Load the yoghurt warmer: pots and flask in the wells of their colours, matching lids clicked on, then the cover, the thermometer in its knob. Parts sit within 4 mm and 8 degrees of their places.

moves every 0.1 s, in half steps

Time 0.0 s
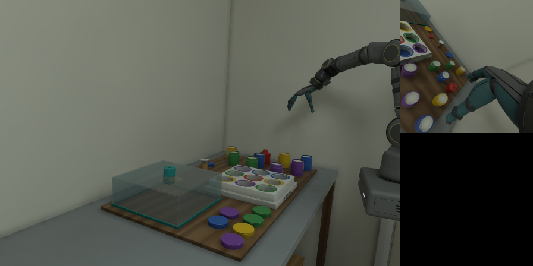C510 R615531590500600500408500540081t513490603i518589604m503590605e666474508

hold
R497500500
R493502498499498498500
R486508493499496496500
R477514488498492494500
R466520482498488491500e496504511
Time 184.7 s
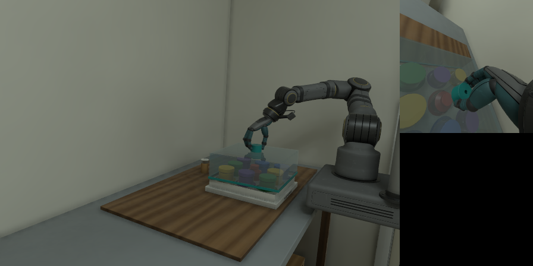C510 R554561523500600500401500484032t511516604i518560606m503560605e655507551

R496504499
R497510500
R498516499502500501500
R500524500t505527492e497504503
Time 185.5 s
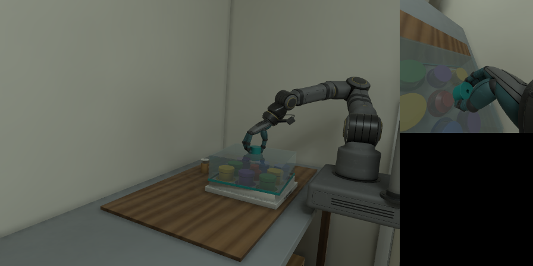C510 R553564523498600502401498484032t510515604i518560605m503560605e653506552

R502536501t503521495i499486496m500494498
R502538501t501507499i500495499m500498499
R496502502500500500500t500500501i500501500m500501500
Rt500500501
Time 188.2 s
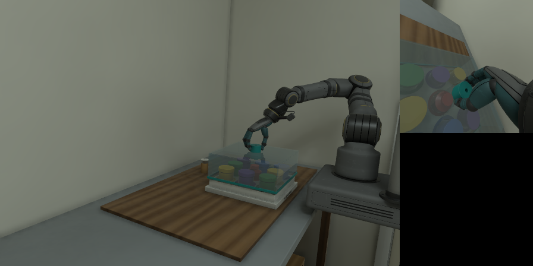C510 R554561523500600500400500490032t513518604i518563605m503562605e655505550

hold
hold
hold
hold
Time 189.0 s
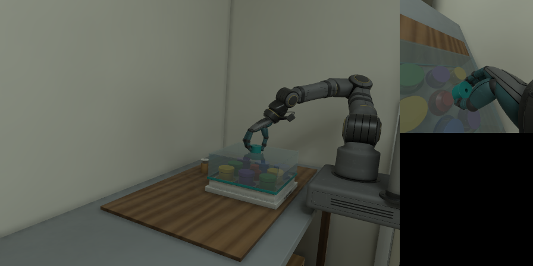C510 R554562523500600500400500491032t513518604i518563605m503562605e655504550

R499524502
R500528500
R499526502
R500524500
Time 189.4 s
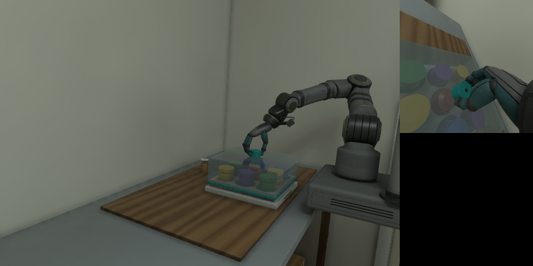C510 R554567523499600499400499491032t513518604i518563605m503562605e654504550

R500516500
R500512500t502520495i499486497m500493498
R500508500t501507499i500495500m500497500
R499506502t500499500i500501500m500501500
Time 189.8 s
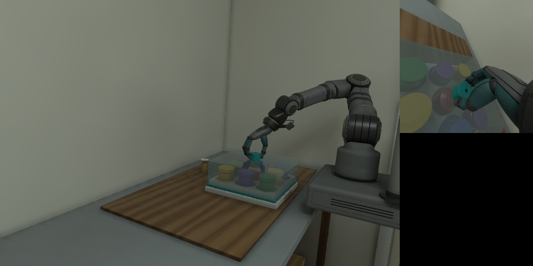C510 R554569523499600499400499491034t513516604i518563606m503562605e653504550

Rt500499500i500501500m500501500
R500498500t500499500i500502500m500502500
R500480500t500498500i500502500m500503500
R496458505t500494500i500506500m500506500
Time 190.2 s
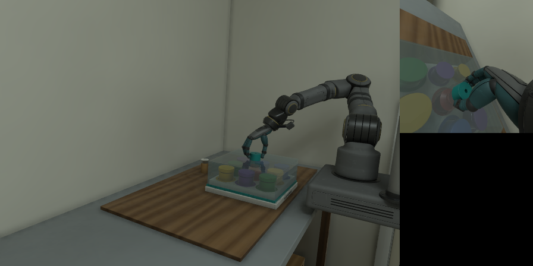C510 R554568523499600499400499491039t513514604i518566606m503565605e653504550

R480446520t500492500i500507500m500507500
R461448540t500494500i500504500m500505500e479514516
R435470565t500497500e453518525
R415494586500502500500e430524530
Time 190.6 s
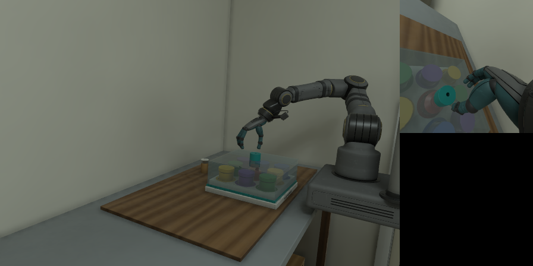C510 R548561529499600499400499491051t513508605i518571606m503571605e651505551

R401512600e416530532
R396522606e410536529
R393526609e404544527
R392530608503502500500e401550522
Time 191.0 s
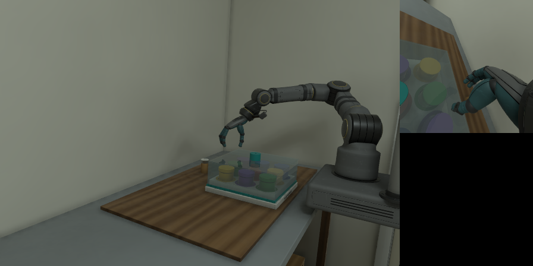C510 R533564545500600499400499492051t513508605i518571606m503571605e638510556

R392534608503504500500e399554515
R394542604e397560508
R400554601502504501500e397568502
R409566593
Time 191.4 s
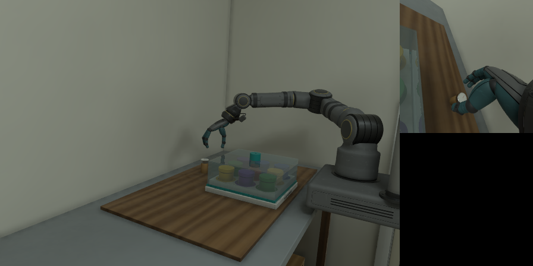C510 R517570561500600499400500493051t513508605i518571606m503571605e623519558

R428574573
R453572550
R475552526
hold
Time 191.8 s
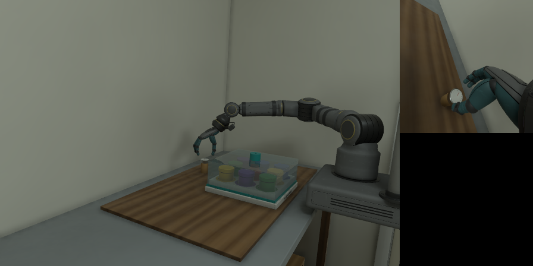C510 R509580568500600499400500494051t513508605i518571606m503571605e612528557

hold
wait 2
R500500500
R500502500
R502510501
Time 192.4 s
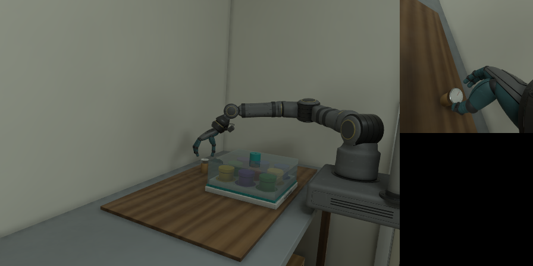C510 R509581569500600500400500494051t513508605i518571606m503571605e612529557

R502522501
R503532503
R502536501t500503500i500498500m501497500
R502528501t500505500i500495500m501495500
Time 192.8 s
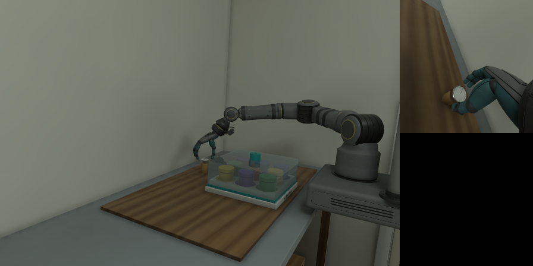C510 R509585569500600500400500494050t513508605i518570606m503570605e612530558

R500518500t500505500m500495500
Rt500505500i500495500m500495500
Rt500504500i500495500m500495500
Rt500504500i500494500m500495500
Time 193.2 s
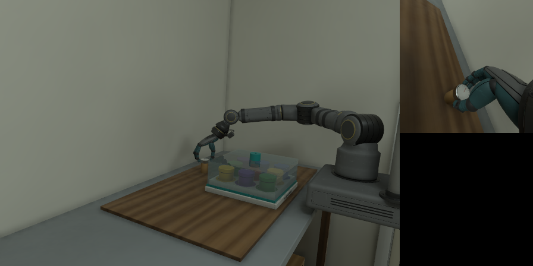C510 R509588569500600500400500494040t513513605i518565606m503565605e612531558

Rt500504500i500494500m500495500
Rt500499500i500499500m500495500
R500496500t500501500i500498500m500499500
R500480500t500506499i500496499
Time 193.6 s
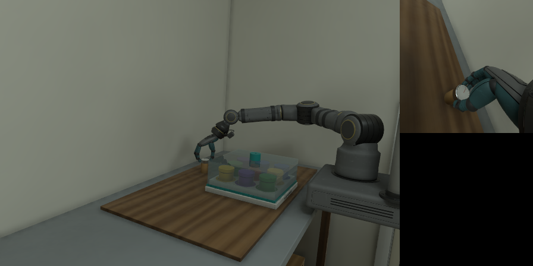C510 R509588569500600500400500494035t513513605i518561606m503560606e611531558

R503458500t501511499i500493499m500498499
R503424500t501513498i500492498m500497499e504470498
R505394497e508456496
R517376483501500498500t501512498i499491498m500495499e521446497
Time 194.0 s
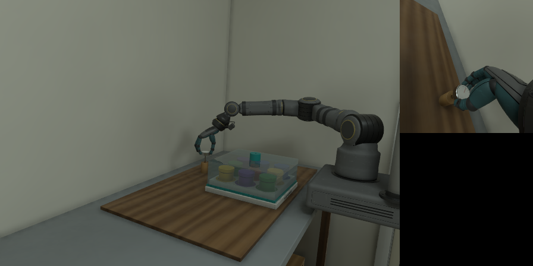C510 R509579569499600500400499494032t513516605i518560605m503561605e612527557

R533372467
R553386446
R572408427
R586434413e593436497
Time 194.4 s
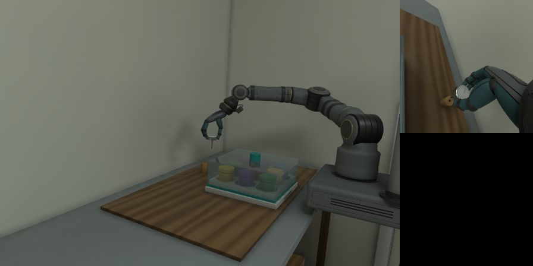C510 R517559561500600501400500494032t513516605i518560605m503560606e620517557

R597456403e599444494
R600470399e598450488
R603478396e598454483
R603482396e596458476
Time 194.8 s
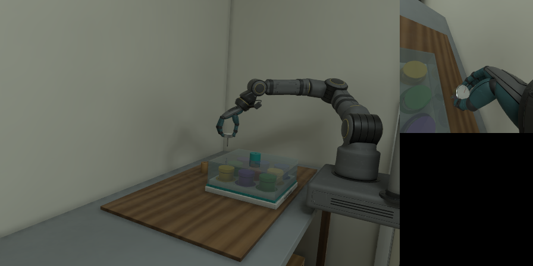C510 R532554545499600501400499494032t513516605i518560605m503560606e635508556

R603482396e591464472
R602482397
R599484400
R583486416
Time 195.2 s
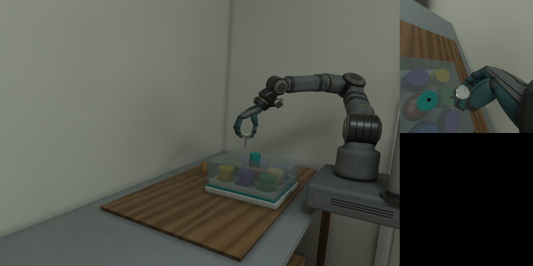C510 R547551530499600501400499494032t513516605i518560605m503560606e649503551

R565490435
R539496460
R521504478
hold
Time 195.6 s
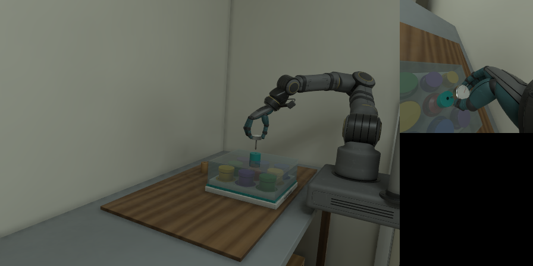C510 R554551523500600501400500494032t513516605i518560605m503560606e655502548

R501506498
hold
R499502502
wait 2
R497506500503500500500
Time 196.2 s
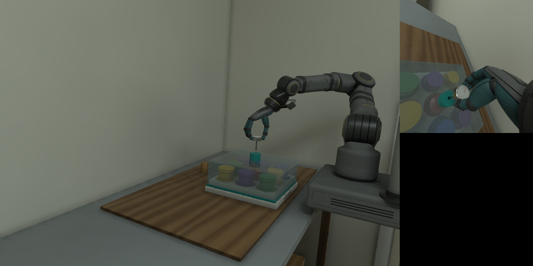C510 R554551523500600500400500494032t513516605i518560605m503560606e655502548

R496514499504500501500
R496522499
R497528500
R499536502
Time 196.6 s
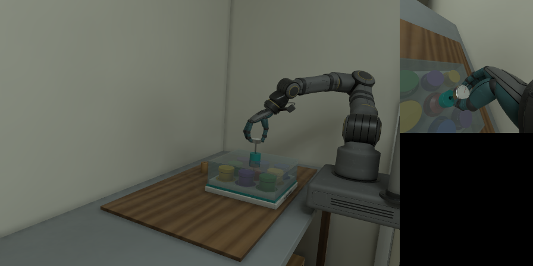C510 R553553523500600502400500494032t513516605i518560605m503560606e655501547

R500544500
R500546500e492498501
R500544500e490498502
R500534500e492498501
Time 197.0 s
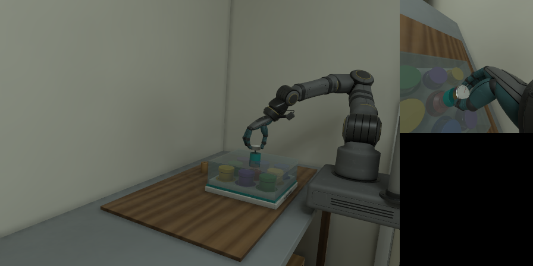C510 R553561523499600502400500494032t513516605i518560605m503560606e654500547

R500524500t500509499i500494499m500497499e493498499
R499516502t500503500i500498500m500499500e496498499
R499510502t500499500i500501500m500501500e497498500
Rt500499500i500501500m500502500e497498500
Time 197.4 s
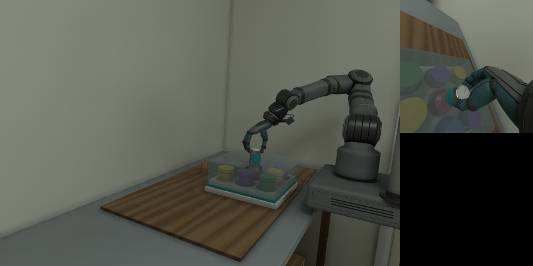C510 R553564522499600502400499494033t513515605i518560606m503560606e653500547

Rt500498500i500502500m500502500
R500492500t500498500i500503500m500503500
R500478500t500495500i500506500m500507500
R500454500i500507500m500507500
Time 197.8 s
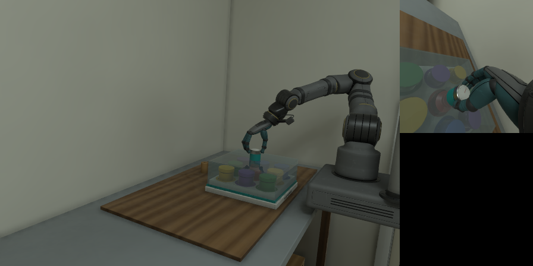C510 R553564522499600502400500494038t513513605i518563606m503563606e653500547

R499432502t500497500
R499414502
R499402502
R499400502
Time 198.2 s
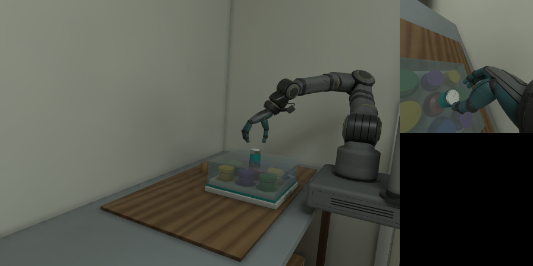C510 R553552523499600503400499494048t512509605i518569606m503569606e655500547

R500404500e497502500
R500422500e494500500
R500444500e494500500
R500466500t500501500e494498500
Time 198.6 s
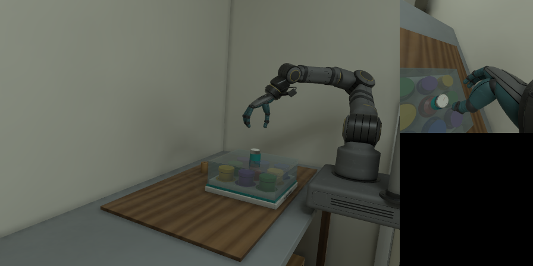C510 R553539523499600502400499494048t512509605i518569606m503569606e655500547

Re497498500
hold
hold
hold
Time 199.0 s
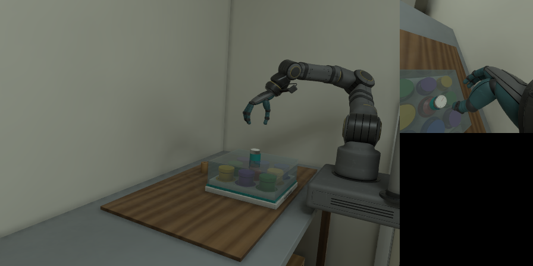C510 R553537522499600502400500494047t512510605i518569606m503569606e654500547

hold
hold
hold
hold
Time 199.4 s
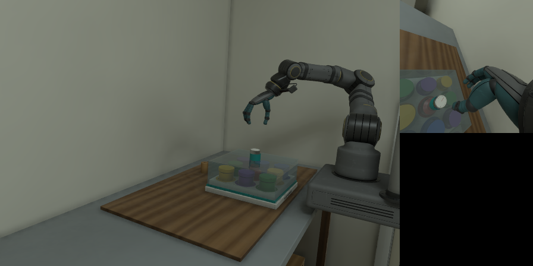C510 R553537522499600502400500494047t512510605i518569606m503569606e654500547

hold
hold
hold
hold
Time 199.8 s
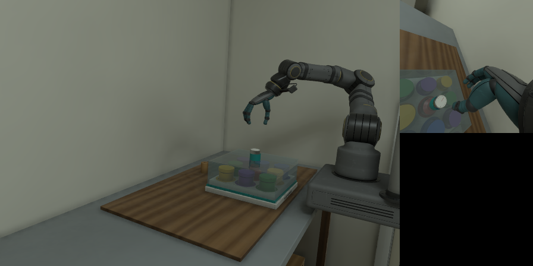C510 R553537522499600502400500494047t512510605i518569606m503569606e654500547

done
